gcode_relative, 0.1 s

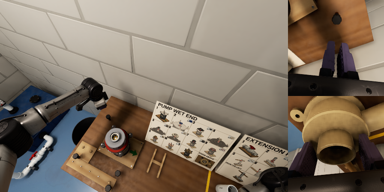R 72 -195 73, -12 -13 -99, 76 -65 -1, 73. L 602 232 208, 0 0 -100, 89 46 -1, 9. Base. Camera 230 -1 877, 54 -1 -84, -2 -100 0

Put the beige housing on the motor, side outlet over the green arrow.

T1 G91 G1 X0.0 Y0.0 Z0.0 A0.0 B0.0 C0.0 S48.8
T2 G91 G1 X0.0 Y0.0 Z0.0 A0.0 B0.0 C0.0 S9.4
